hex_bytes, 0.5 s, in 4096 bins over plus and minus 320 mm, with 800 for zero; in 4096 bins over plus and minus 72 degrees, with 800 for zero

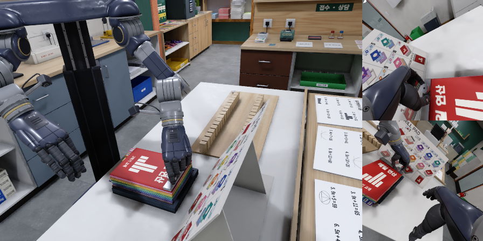R -304 361 473, 0 100 -1, 90 0 -43, 96, tips 15 -12 123, 21 106 124, 4 106 125, -13 107 122, -28 104 102. L -54 475 547, 0 100 0, -10 0 100, 17, tips 15 -25 124, 15 -69 125, 7 -45 63, -10 -43 56, -22 -42 51. Base. Camera 562, -3 48 87, 100 6 0

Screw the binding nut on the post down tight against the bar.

7FE7FF8018008008000008008008008008008008008008008008008008008008008017FF7FF80380E1D5D4C8008008008047FD8028008078198018018147FE807807800800800
